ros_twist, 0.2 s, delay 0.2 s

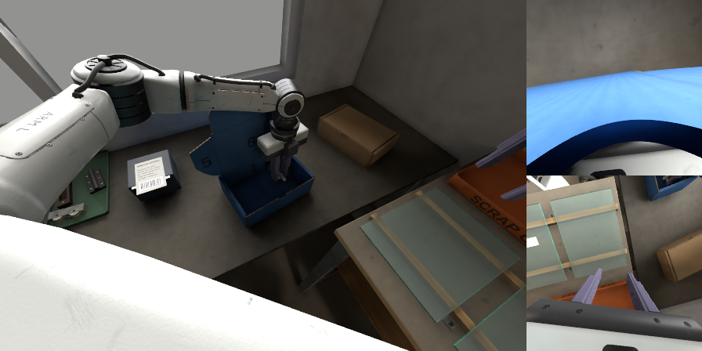R 475 -331 975, 4 9 -99, 93 35 7, 59. L 518 85 775, 0 0 -100, 76 -65 0, 23. Base. Head 17 53. Camera 141 22 1265, 58 18 -80, 30 -96 0

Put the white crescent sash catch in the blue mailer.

right_twist: {linear: {x: 0.000, y: 0.000, z: 0.000}, angular: {x: 0.00, y: 0.00, z: 0.00}}
right_gripper: {position: 0.059}
left_twist: {linear: {x: -0.003, y: -0.001, z: -0.002}, angular: {x: 0.00, y: 0.00, z: 0.00}}
left_gripper: {position: 0.038}
cmd_vel: {linear: {x: 0.000, y: 0.000}, angular: {z: 0.00}}
head: {pan: 0.00, tilt: 0.00}
